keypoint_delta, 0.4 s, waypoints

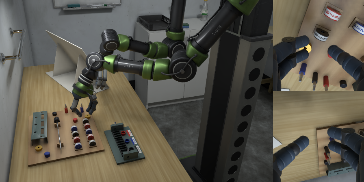R -178 601 1194, -17 95 -28, 36 -20 -91, 27, tips 0 -23 146, 12 21 146, -12 22 146. L -219 643 1017, -3 99 10, -78 4 -62, 27, tips 0 23 145, 12 -22 147, -12 -22 147. Base. Camera 710, 0 47 88, 100 -1 0

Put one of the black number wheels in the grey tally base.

R500500500498501504501499496t500500500i500500500m500500500 L497536500497500497505500502t500500500i500500500m500500500 B500500500
